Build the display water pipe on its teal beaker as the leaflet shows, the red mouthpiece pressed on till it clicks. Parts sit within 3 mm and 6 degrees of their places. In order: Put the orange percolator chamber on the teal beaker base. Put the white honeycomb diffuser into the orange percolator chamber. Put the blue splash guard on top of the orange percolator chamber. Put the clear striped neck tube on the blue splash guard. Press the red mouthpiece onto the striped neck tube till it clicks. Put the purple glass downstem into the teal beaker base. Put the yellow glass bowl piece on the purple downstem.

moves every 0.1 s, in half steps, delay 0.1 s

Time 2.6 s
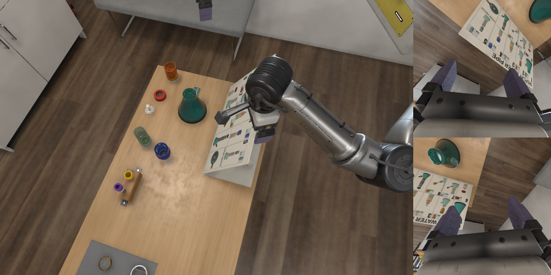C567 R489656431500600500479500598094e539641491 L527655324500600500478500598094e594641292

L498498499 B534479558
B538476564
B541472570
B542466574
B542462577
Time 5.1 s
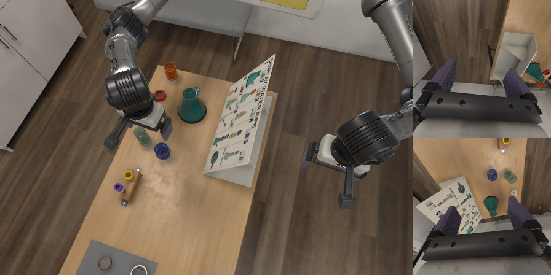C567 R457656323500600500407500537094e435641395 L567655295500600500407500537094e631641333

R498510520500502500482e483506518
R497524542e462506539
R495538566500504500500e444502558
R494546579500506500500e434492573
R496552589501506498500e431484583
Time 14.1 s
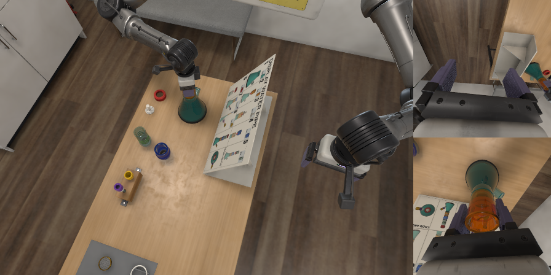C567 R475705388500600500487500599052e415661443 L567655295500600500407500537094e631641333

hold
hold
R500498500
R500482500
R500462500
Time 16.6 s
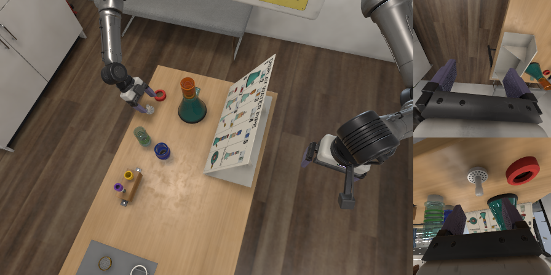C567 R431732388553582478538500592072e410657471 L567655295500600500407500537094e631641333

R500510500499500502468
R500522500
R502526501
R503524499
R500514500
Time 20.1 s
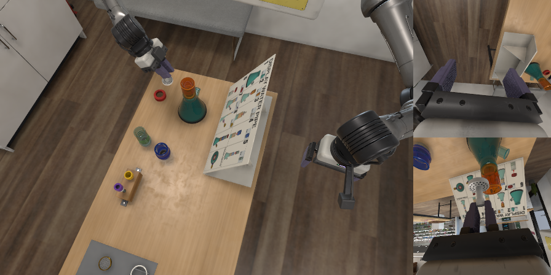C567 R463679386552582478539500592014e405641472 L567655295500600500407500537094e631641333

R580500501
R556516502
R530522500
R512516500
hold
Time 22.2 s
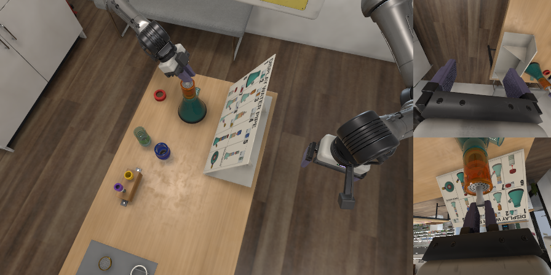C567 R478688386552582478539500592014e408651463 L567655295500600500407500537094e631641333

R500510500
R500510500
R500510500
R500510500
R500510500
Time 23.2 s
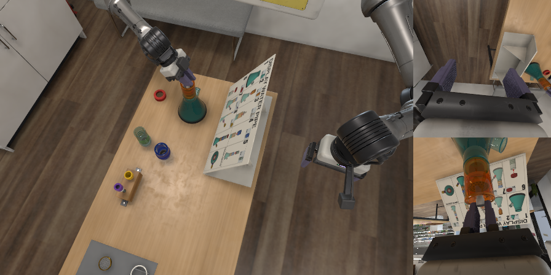C567 R478693386552582478539500592014e408653464 L567655295500600500407500537094e631641333

R499506502
hold
hold
R500502500500500500504
hold
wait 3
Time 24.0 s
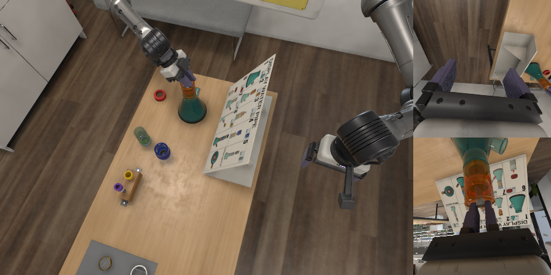C567 R478694386553582478539500592018e409653464 L567655295500600500407500537094e631641333

hold
R500496500
R500486500
R498478499
R498474499
R500478500
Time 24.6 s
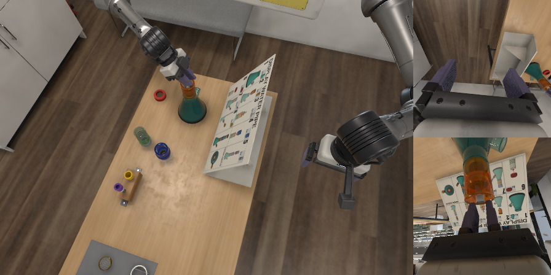C567 R478692386552582478539500592018e408652464 L567655295500600500407500537094e631641333

hold
hold
R500500500
hold
R497496494501500503540
R488488480502496505540
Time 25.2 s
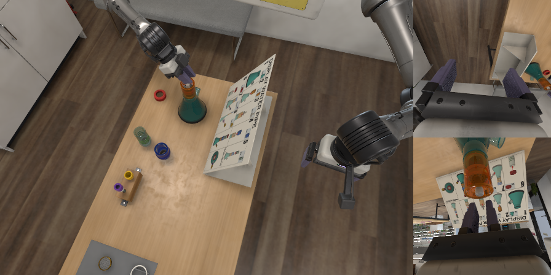C567 R478689386552582478539500592018e408651464 L567655295500600500407500537094e631641333

R477482460501490510540
R464484438502486517540
R456498427503484520540
R455524424503482523540
R457546425502480524536
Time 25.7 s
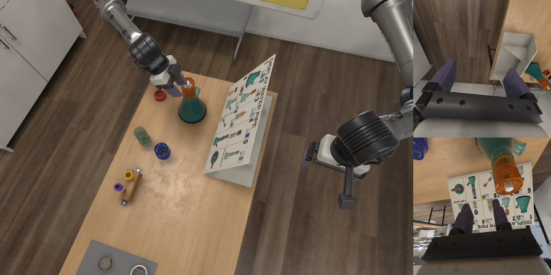C567 R469687372543589485528502596045e409653452 L567655295500600500407500537094e631641333

R459562426502480524500e523514430
R461570430502480524500
R460574432503480527500
R462576433503478527500
R462574433501478526500
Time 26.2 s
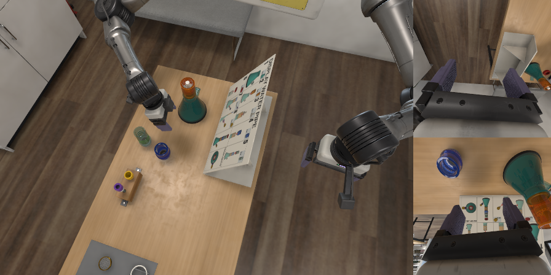C567 R458704353524597495508503600076e416657433 L567655295500600500407500537094e631641333

R462574437501480526500
R463570443501480526500
R469564453502482522500
R478550469500488516500
R487536486499494511500
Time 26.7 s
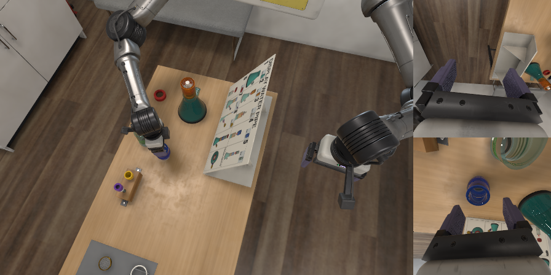C567 R449722338504600501490500599076e427661416 L567655295500600500407500537094e631641333

hold
R498506499
R498500499500500500500
hold
hold
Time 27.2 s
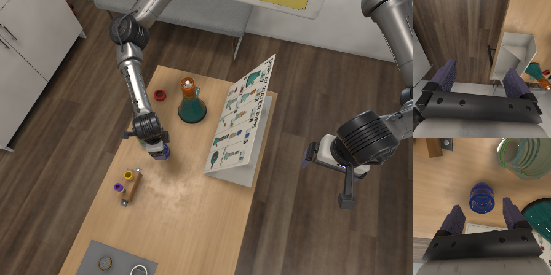C567 R448726337500600500488500599076e429663414 L567655295500600500407500537094e631641333

R502522501
R502542501501500503500e510510494
R502548501
R501538498
R500522500
R500508500
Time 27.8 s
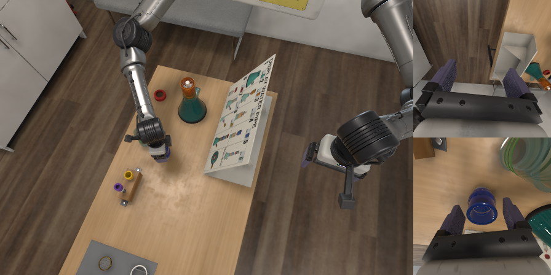C567 R448735337499600501488499599076e432665413 L567655295500600500407500537094e631641333

hold
hold
R500500500498500499471
hold
R500500500500500500500
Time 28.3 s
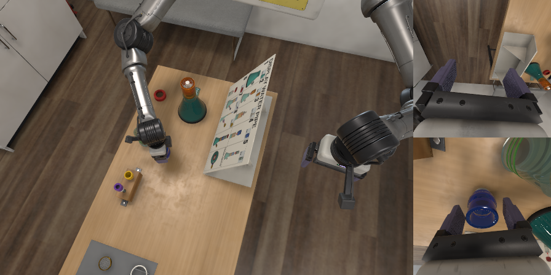C567 R448736337500600500488500599076e432666413 L567655295500600500407500537094e631641333

hold
hold
hold
R499496502
R503476504
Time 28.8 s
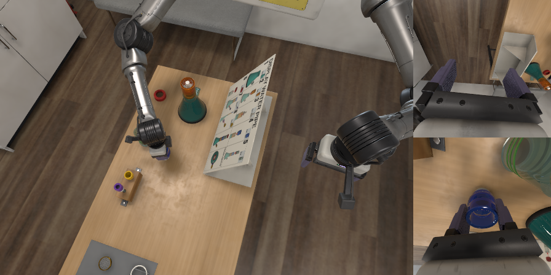C567 R448736337499600500488500599051e432666413 L567655295500600500407500537094e631641333

R507454508500500500495
R515432522
R526420540
R533412551
R534408554e463466530
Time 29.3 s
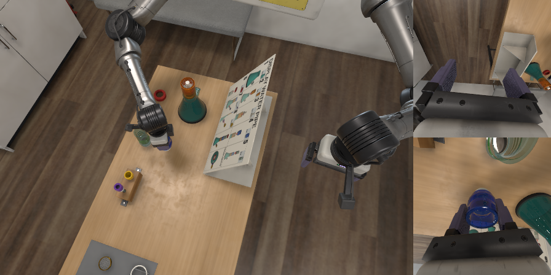C567 R453720343499600500488500599051e426662418 L567655295500600500407500537094e631641333

R532406553e466462524
R531406552e471464523
R528406552e475466520
R529406555e477464517
R529410560
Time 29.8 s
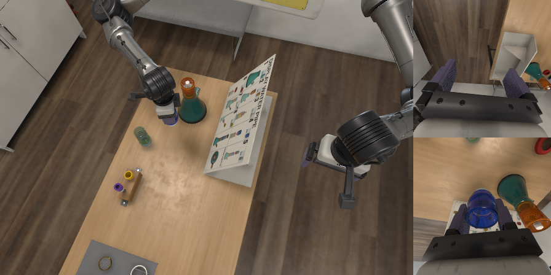C567 R461694357499600500488500599051e417652425 L567655295500600500407500537094e631641333

R530414565
R536428575
R540444584
R539472586
R536498580
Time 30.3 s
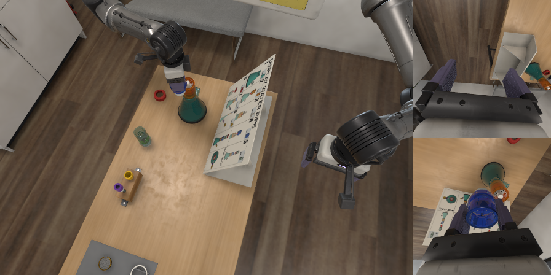C567 R471675377499600499488501599051e412645431 L567655295500600500407500537094e631641333

R526518556
R516526532
R507518513
hold
hold
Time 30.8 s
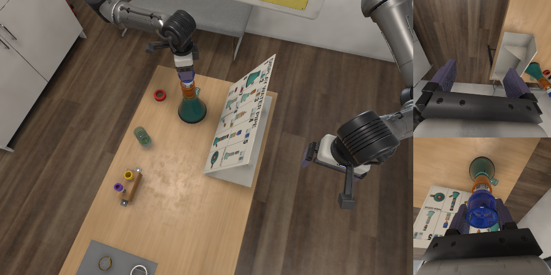C567 R476679388499600500488500599051e411648435 L567655295500600500407500537094e631641333

hold
R500502500
R498506499
R498510499
R498510499502500501500
R498510499
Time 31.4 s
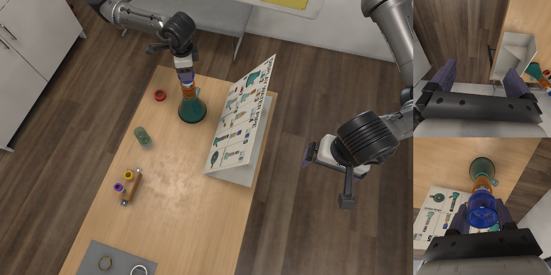C567 R475681387499600500488500599051e411648436 L567655295500600500407500537094e631641333

R500510500
R500512500
R500512500
R500510500
R500508500
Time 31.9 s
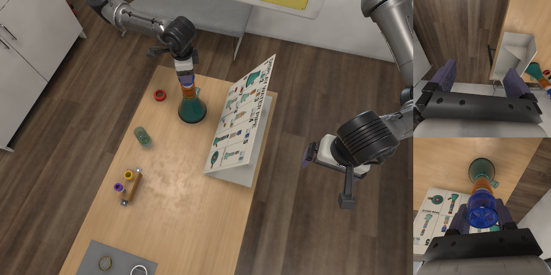C567 R475684387499600501488499599051e412650436 L567655295500600500407500537094e631641333

R500508500
R500510500
R500510500
R500510500
R500510500
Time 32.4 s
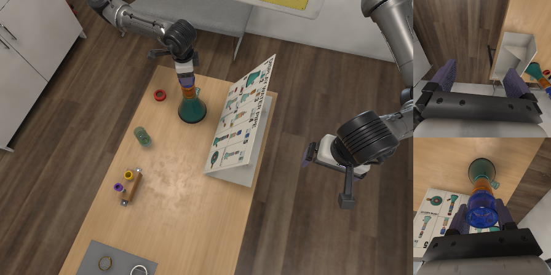C567 R475687387499600501488499599051e412651437 L567655295500600500407500537094e631641333

R500510500
R500506500
hold
hold
R500502500500500500521
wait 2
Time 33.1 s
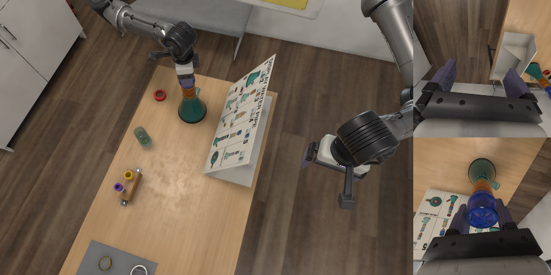C567 R475688387499600501488499599051e412652437 L567655295500600500407500537094e631641333

hold
hold
hold
R500492500
R500472500
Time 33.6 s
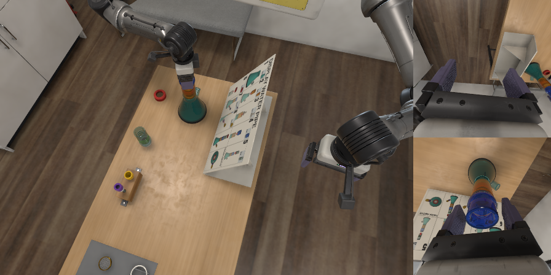C567 R475689387499600501488499599072e412652438 L567655295500600500407500537094e631641333

R495458497
R482458492
R462468486
R437478474e481466526
R419492461
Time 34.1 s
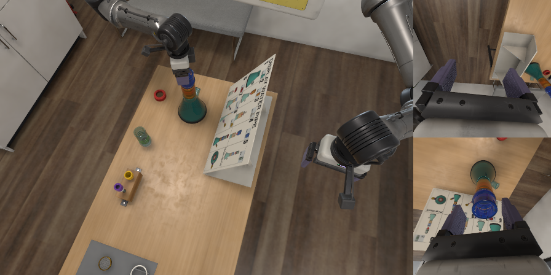C567 R471680386499600501488499599072e410647438 L567655295500600500407500537094e631641333

R412512448
R420532442
R431552439
R441566437
R447576438
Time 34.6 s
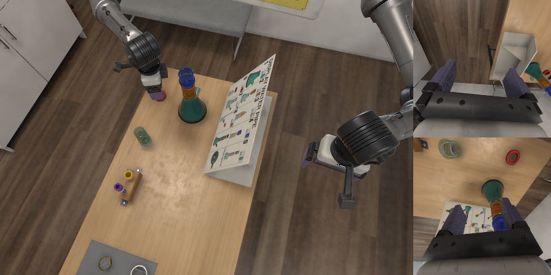C567 R450685372499600501488499599072e408644442 L567655295500600500407500537094e631641333

R449578439
R447578443
R445578446
R447574452e519520470
R457566462e517516473
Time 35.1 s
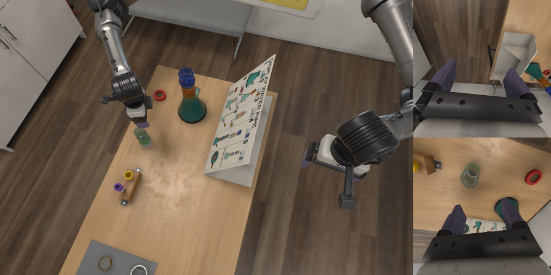C567 R435705357500600501488499599072e413652434 L567655295500600500407500537094e631641333

R473552475497498501500
R487538490
R497520496
hold
hold
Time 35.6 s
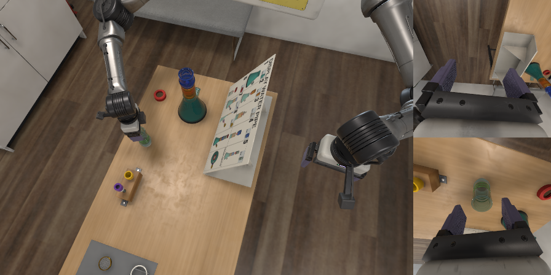C567 R428717351500600500487499599072e416656430 L567655295500600500407500537094e631641333

hold
R502518501500502500500
R502536501
R502546501499502497500
R500548500
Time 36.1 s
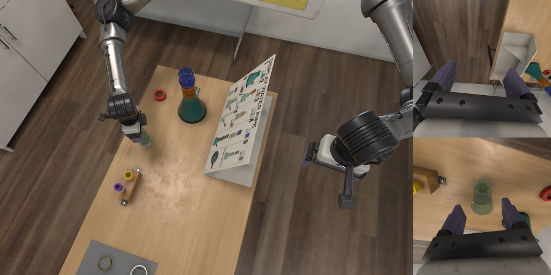C567 R428721351499600500488500599072e417657430 L567655295500600500407500537094e631641333

R500542500500500500500
R502536501
R500520500
hold
hold
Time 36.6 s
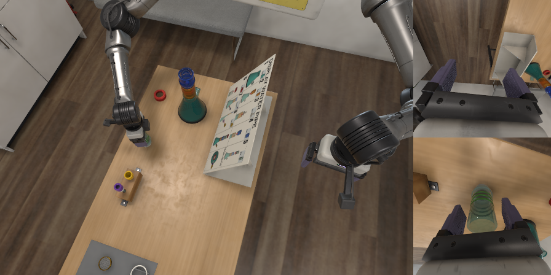C567 R428731351500600500488500599072e420662429 L567655295500600500407500537094e631641333

hold
R500500500500500500468
hold
hold
hold
hold
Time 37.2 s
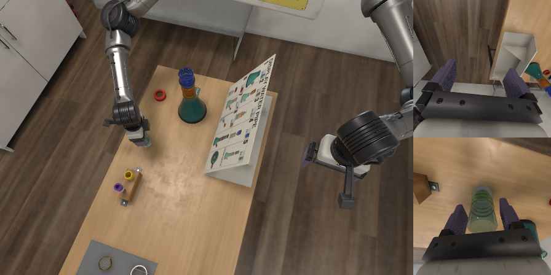C567 R428731351500600500488500599060e420662429 L567655295500600500407500537094e631641333

hold
hold
hold
R502496501500500500495
R503478502
R505452503
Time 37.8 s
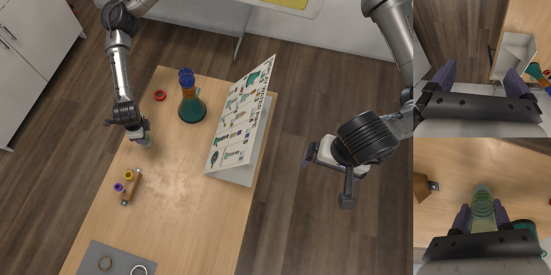C567 R428730351500600500488500599044e420662429 L567655295500600500407500537094e631641333

R515428513
R530412524e473462524
R542408535e472460526
R547406538e475462525
R546404537
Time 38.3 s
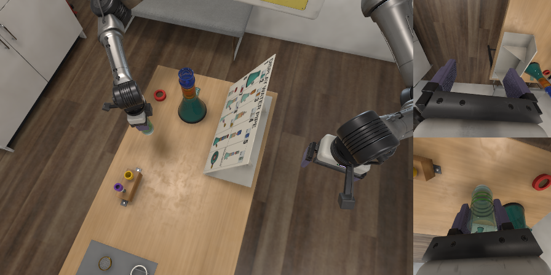C567 R436709357500600500488500599044e414654434 L567655295500600500407500537094e631641333

R540400534
R537398532
R535396531
R534396530
R536398529
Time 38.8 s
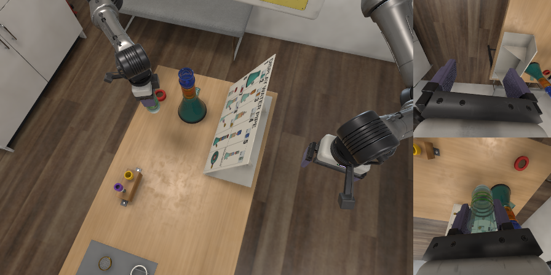C567 R446682366500600500488500599044e409645438 L567655295500600500407500537094e631641333

R545402534e491456491
R553410541e492446489
R565428548e493448487
R577448555e498454483
R581474557503500499500e504470477
